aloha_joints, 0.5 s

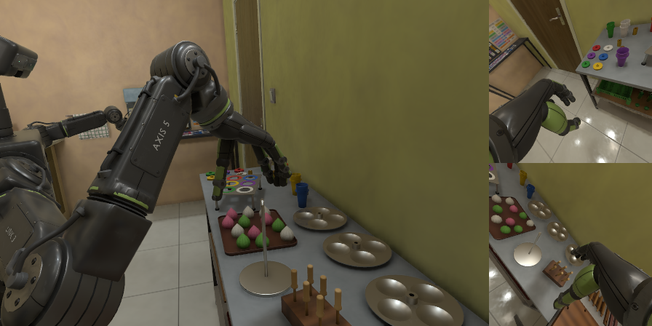R joints 40 78 7 110 82 -103 19, 386 -442 305, 0 0 -100, 100 0 0, 96, tips 15 -12 123, 21 106 124, 4 106 125, -13 107 122, -28 104 102. L joints 102 87 -91 90 78 -65 40, 485 544 197, 11 -19 -98, -86 -52 0, 34, tips 15 -22 124, 23 -71 125, 6 -71 125, -10 -40 66, -21 -39 60. Torso joints 412. Base. Camera 110 -868 479, 52 81 -25, 83 -55 -7
[1.784, 1.510, -1.590, 1.564, 1.364, -1.126, 0.700, 0.35, 0.015, -0.022, 0.124, 0.023, -0.071, 0.125, 0.006, -0.071, 0.125, -0.010, -0.040, 0.066, -0.021, -0.039, 0.060, 0.698, 1.357, 0.114, 1.919, 1.424, -1.798, 0.326, 1.00, 0.015, -0.012, 0.123, 0.021, 0.106, 0.124, 0.004, 0.106, 0.125, -0.013, 0.107, 0.122, -0.028, 0.104, 0.102, 0.412, 0.000, 0.000, 0.000]

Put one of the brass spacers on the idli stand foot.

[1.729, 1.427, -1.701, 1.101, 1.568, -0.911, 0.422, 0.36, 0.015, -0.023, 0.124, 0.023, -0.072, 0.125, 0.007, -0.071, 0.125, -0.010, -0.040, 0.066, -0.021, -0.039, 0.060, 0.685, 1.356, 0.123, 1.922, 1.422, -1.797, 0.326, 1.00, 0.015, -0.012, 0.123, 0.021, 0.106, 0.124, 0.004, 0.106, 0.125, -0.013, 0.107, 0.122, -0.028, 0.104, 0.102, 0.413, 0.000, 0.000, 0.000]
